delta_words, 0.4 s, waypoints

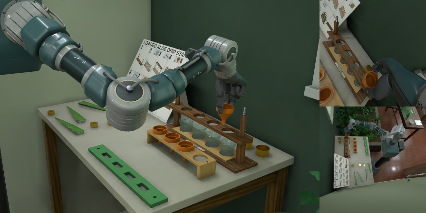R 208 405 1090, -1 100 0, 54 1 84, 46, tips 15 14 125, 23 75 125, 7 76 125, -10 42 56, -22 42 51. Base. Camera 595, 0 35 94, 100 -1 0

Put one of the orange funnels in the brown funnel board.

R right 20 down 21 away 20 ccw 6 close 15t501511499i499494499m500495498r500500500l500500500 B500500500
